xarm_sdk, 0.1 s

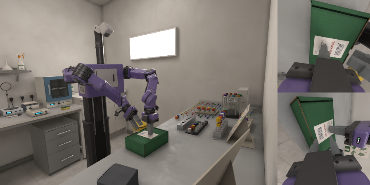R 480 0 916, 73 5 -68, 68 5 73, 38. L 568 16 891, 0 0 -100, -100 -7 0, 0. Base. Camera 1171 -607 1262, -74 66 -14, 67 74 -4
right.set_servo_cartesian([480.2, 0.3, 916.4, 133.1, 0.1, 93.8])
right.set_gripper_position(344)
left.set_servo_cartesian([568.2, 15.9, 890.5, -179.8, -0.1, -86.3])
left.set_gripper_position(0)
base.move(0.0, 0.0, 0.0)

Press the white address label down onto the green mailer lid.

right.set_servo_cartesian([467.0, -53.3, 935.1, 138.5, 0.0, 93.8])
right.set_gripper_position(398)
left.set_servo_cartesian([548.1, 14.5, 881.4, -179.9, -0.1, -86.3])
base.move(0.1, 0.0, 0.0)
